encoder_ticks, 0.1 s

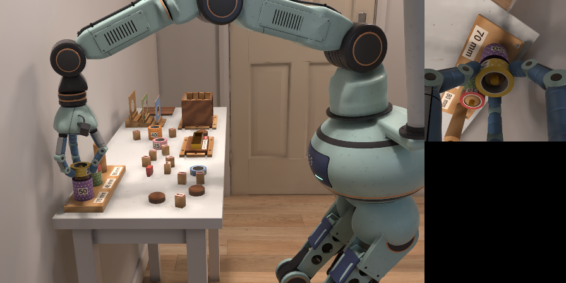R joints -8 57 49 -1 66 18, 654 93 94, 0 0 -100, 99 -17 0, 37, tips 0 -28 146, 23 13 146, -23 12 146. Torso joints 265. Camera 489 1165 501, -12 -94 -32, -99 14 -2
1959,2697,2600,2033,2797,2252,37,0,-28,146,23,13,146,-23,12,146,265

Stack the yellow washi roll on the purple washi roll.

1959,2706,2604,2033,2783,2253,23,0,-9,138,1,1,134,0,-1,134,265
